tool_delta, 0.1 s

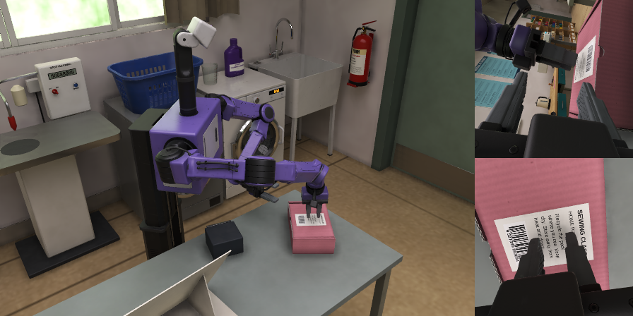R 270 984 1308, 3 99 14, 100 -3 -3, 28. L 126 945 1400, 75 1 -66, 0 100 1, 60. Base. Camera 1889, -1 49 87, 100 3 0

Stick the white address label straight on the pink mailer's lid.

R498480513500500500500 L488480483500500500500 B500500500
